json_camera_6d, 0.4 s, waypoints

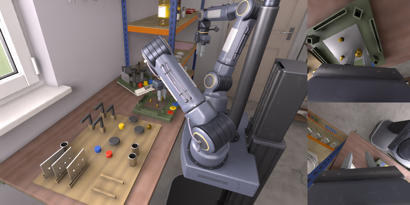R 295 -315 1178, -2 84 54, 29 52 -80, 40. L 48 -29 1091, -2 84 54, 80 -31 51, 22. Base. Camera 1482, 2 -84 -54
{"right": {"position": [0.295, -0.315, 1.178], "rotation": [0.957, -0.142, 0.254, 0.291, 0.520, -0.803], "gripper": 0.040}, "left": {"position": [0.048, -0.029, 1.091], "rotation": [-0.599, -0.440, 0.669, 0.801, -0.312, 0.511], "gripper": 0.022}, "base": [0.000, 0.000, 0.000]}

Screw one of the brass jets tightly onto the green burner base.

{"right": {"position": [0.295, -0.315, 1.178], "rotation": [0.957, -0.143, 0.254, 0.291, 0.520, -0.803], "gripper": 0.040}, "left": {"position": [0.047, -0.029, 1.091], "rotation": [-0.043, -0.545, 0.838, 0.999, -0.010, 0.044], "gripper": 0.018}, "base": [0.000, 0.000, 0.000]}
